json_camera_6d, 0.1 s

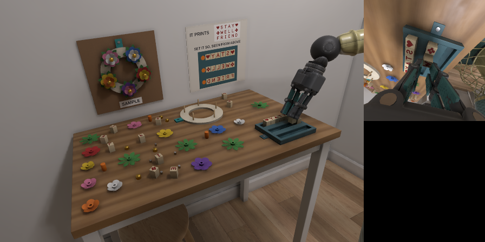R 390 -33 815, -38 89 24, 39 39 -83, 19. Base. Camera 1235, -9 -88 -46
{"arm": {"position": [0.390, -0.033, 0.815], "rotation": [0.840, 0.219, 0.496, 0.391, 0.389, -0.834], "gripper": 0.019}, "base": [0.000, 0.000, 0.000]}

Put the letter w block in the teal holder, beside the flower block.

{"arm": {"position": [0.393, -0.023, 0.821], "rotation": [0.840, 0.220, 0.497, 0.390, 0.392, -0.833], "gripper": 0.011}, "base": [0.000, 0.000, 0.000]}
